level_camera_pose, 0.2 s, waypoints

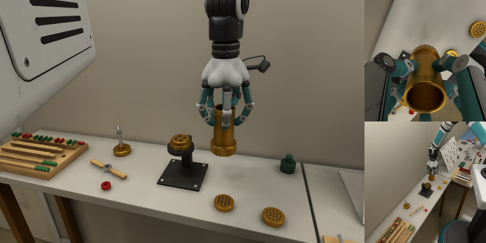R 91 244 529, 1 100 0, -64 0 -77, 44, tips 0 -30 146, 29 -10 146, 17 24 146, -18 24 146, -29 -9 146. Base. Camera 433, -2 42 91, 100 5 0
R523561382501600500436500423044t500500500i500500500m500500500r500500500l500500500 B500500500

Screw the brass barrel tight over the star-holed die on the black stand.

R514552384500600500437500422029t500520490i471510483m484475484r517477484l528509484
